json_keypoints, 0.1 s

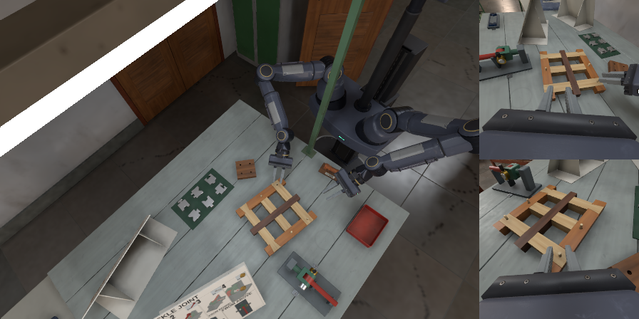R 593 32 71, 60 50 -63, 63 -77 0, 24. L 507 247 181, 79 -21 -57, -26 -97 0, 24. Base. Camera 953 365 1251, -21 -41 -89, -80 60 -8
{"right": {"points": [521.2, -27.4, 145.7, 579.5, 49.1, 70.6, 607.3, 15.2, 70.5]}, "left": {"points": [411.7, 272.2, 249.2, 501.4, 225.8, 180.8, 512.6, 267.8, 180.8]}, "base": [0.0, 0.0, 0.000]}

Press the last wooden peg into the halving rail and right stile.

{"right": {"points": [504.1, -49.2, 184.3, 553.9, 39.9, 109.7, 602.9, -23.1, 109.8]}, "left": {"points": [411.3, 272.2, 249.4, 500.9, 225.8, 181.0, 512.1, 267.8, 181.0]}, "base": [0.0, 0.1, 0.000]}
